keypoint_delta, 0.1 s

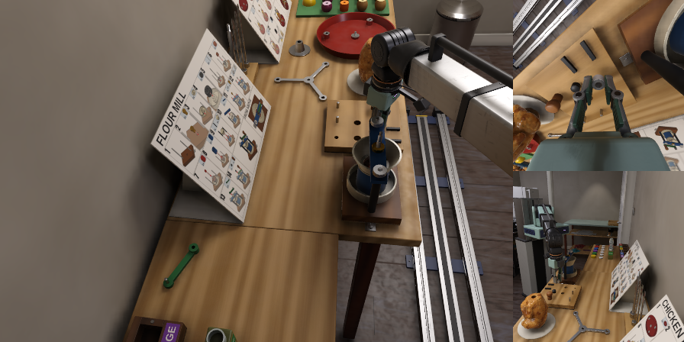R 236 708 721, 0 100 0, -66 0 -75, 20. Camera 779, -8 76 64, 99 11 0

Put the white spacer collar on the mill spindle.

R497440491495499492507499507
